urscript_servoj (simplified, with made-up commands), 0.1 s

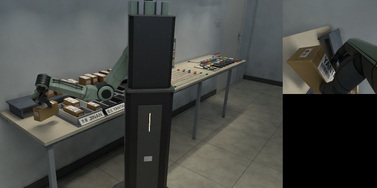R joints -102 31 80 -49 -98 20, 127 603 59, 47 -31 -82, 55 84 0, 33, tips 20 20 149, 20 91 150, 8 52 81, -13 49 73. Torso joints 673. Base. Camera -1389 237 666, 93 -14 -34, -14 -99 3
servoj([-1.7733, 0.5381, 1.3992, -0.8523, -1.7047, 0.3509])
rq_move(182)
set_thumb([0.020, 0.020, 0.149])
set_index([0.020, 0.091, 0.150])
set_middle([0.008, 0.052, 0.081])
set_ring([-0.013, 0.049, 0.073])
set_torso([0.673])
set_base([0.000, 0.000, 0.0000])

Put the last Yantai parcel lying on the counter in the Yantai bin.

servoj([-1.7268, 0.4602, 1.6089, -0.8236, -1.7093, 0.1700])
rq_move(215)
set_thumb([0.020, 0.030, 0.147])
set_index([0.021, 0.082, 0.149])
set_middle([0.008, 0.052, 0.078])
set_ring([-0.013, 0.050, 0.070])
set_base([0.000, 0.000, -0.0003])
